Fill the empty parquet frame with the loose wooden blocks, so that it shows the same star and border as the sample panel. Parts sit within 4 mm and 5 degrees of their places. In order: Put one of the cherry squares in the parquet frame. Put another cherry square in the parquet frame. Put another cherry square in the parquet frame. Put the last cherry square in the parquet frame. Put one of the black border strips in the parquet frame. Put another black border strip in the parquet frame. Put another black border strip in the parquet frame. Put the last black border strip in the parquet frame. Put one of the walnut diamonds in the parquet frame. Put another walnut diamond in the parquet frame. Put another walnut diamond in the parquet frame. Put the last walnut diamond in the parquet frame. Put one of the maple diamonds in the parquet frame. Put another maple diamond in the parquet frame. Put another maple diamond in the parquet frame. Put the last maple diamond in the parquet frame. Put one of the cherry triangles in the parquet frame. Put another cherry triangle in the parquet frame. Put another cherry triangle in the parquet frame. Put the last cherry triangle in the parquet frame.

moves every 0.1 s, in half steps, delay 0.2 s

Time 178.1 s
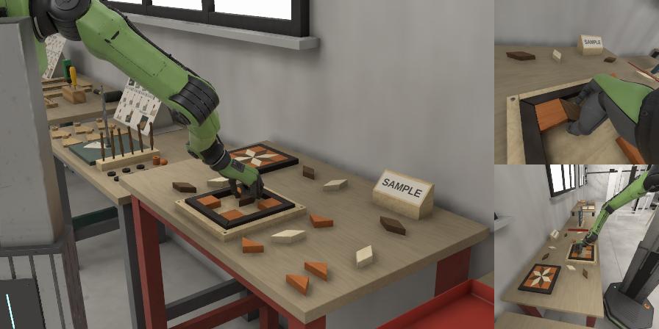C520 R495658631507594533598499480028t515517624i516577625m506543574r490541565e470569560

R558458471494492485500
R574476456488492486500
R583490448487492487500
R584496444487494490500
R582498440488496493500
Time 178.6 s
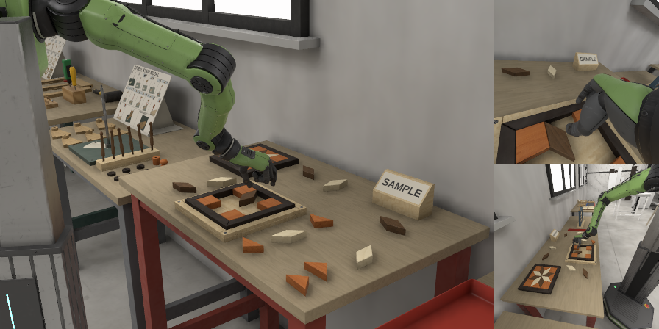C520 R509648624517594529598486487032t515514624i515580625m506543574r490541565e480550565

R581500438488496496500
R579500434487496497500
R575500432487496500500
R572498427489498501500
R566498422488498503500
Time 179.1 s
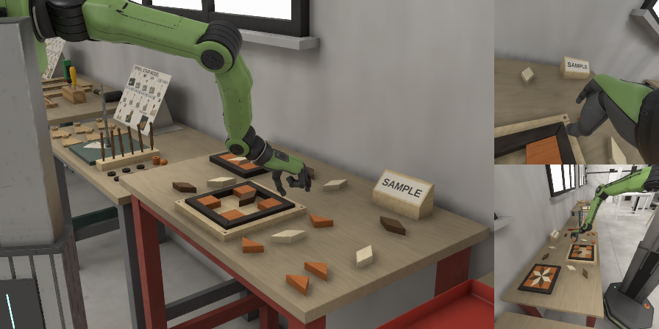C520 R532648607520596518598481493032t515514624i515580625m506543574r490541565e483542568

R559500417488498506500
R553502412491498508500
R542504406490498510500
R530504402490498510500
R519504401491498511500
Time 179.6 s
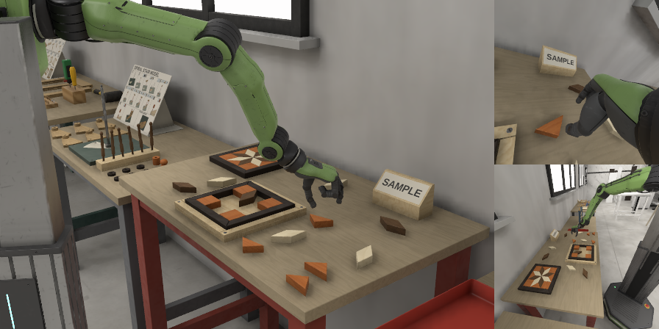C520 R548648585514599509599486497032t515514624i515580625m506543574r490541565e482543562

R512502400491498511500
R506498398491498511500
R501496397493498509500
R496496398493498509500
R489494400493498509500
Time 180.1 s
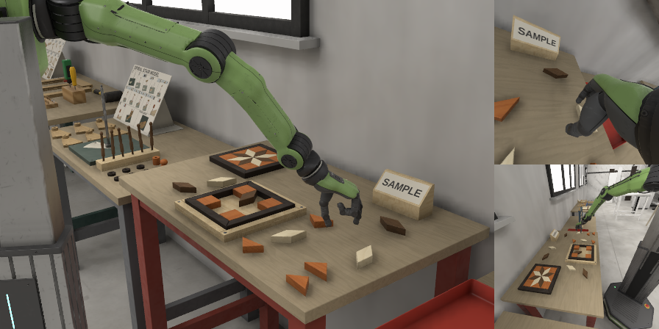C520 R552649557503600501600497501032t515514624i515580625m506543574r490541565e477548553

R482492400491498508500
R475494402491498508500
R467498406491498508500
R459504410493498509500
R450514418493498509500
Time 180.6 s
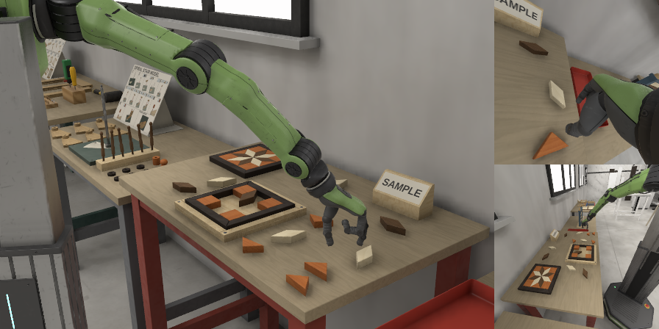C520 R548647530495600494600505503032t515514624i515580625m506543574r490541565e472551544

R445522427492500507500
R455520447494500505500
R469512468495500504500
R483506487
R494502495499500502500
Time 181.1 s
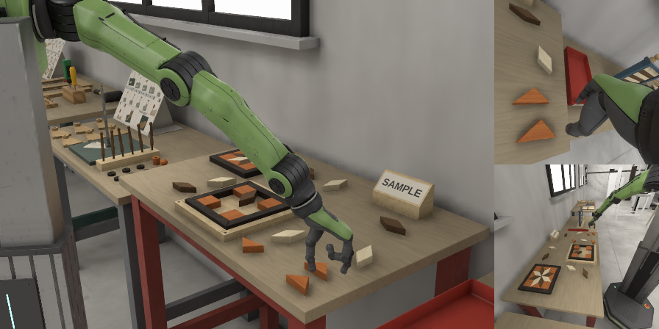C520 R536652511488599488599512503032t515514624i515580625m506543574r490541565e466555537

hold
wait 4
R500498500
hold
hold
hold
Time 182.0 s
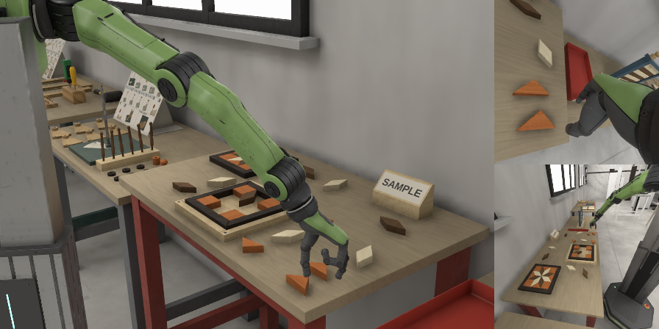C520 R534652510488598487599513503032t515514624i515580625m506543574r490541565e466554537

B500500503
B500500513
B500500528
R499500504 B500500543
R499500507 B500500555
R500498506 B500500564
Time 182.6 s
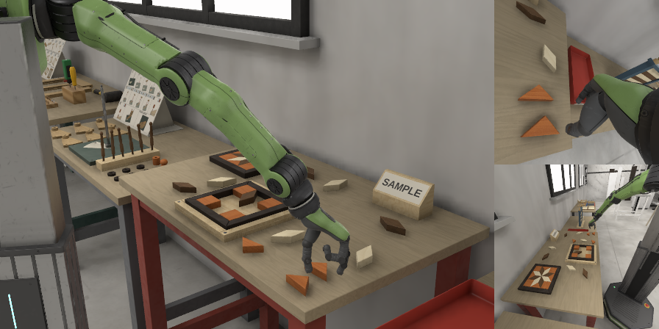C520 R537652519488598487599513508032t515514624i515580625m506543574r490541565e468554545

B500500570
B500500573
R500500500500498500500 B500500573
B500500570
B500500564
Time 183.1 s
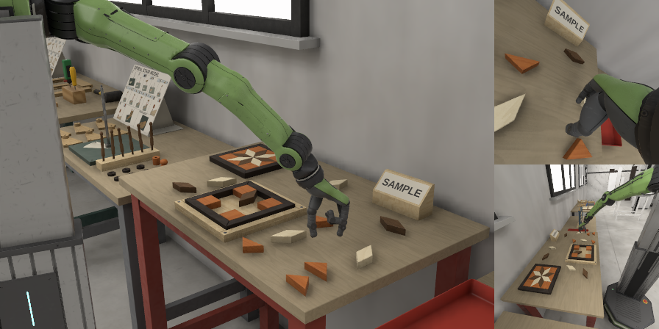C520 R542652565492598484594513533032t515514624i515580625m506543574r490541565e469554573

B500500556
R499498498 B500500544
B500500531
R500500496 B500500517
B498500506
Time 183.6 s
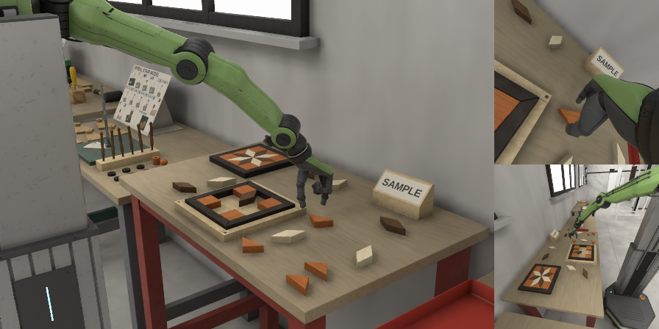C520 R538652604496598482584513552032t515514624i515580625m506543574r490541565e465554594

R500500496500502500500 B492500503
B483500507
B473500512
B464499517
B457499521
